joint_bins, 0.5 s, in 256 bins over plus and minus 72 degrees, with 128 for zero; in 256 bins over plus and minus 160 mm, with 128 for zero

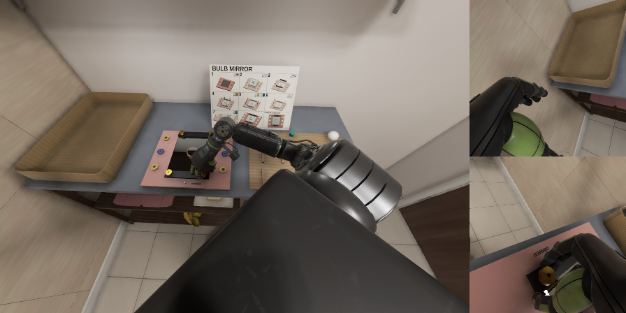R joints 14 42 -22 110 71 -76 -46, 385 -186 44, 1 1 -100, 25 97 1, 36, tips 15 23 125, 24 73 126, 7 76 126, -10 40 66, -22 39 60. L joints 114 62 -73 111 86 -97 48, 441 274 450, 0 0 -100, -100 0 0, 96, tips 15 12 123, 21 -106 124, 4 -106 125, -13 -107 122, -28 -104 102. Torso joints 461. Base. Head -44 55. Camera 73 -49 619, 41 -40 -82, -69 -72 0

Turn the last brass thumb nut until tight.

130 123 124 131 121 128 134 88 128 128 128 128 128 128 128 127 128 128 128 128 128 128 128 128 129 128 129 128 128 128 255 128 128 128 128 128 128 128 128 128 128 128 128 128 128 128 129 128 128 128 128 128
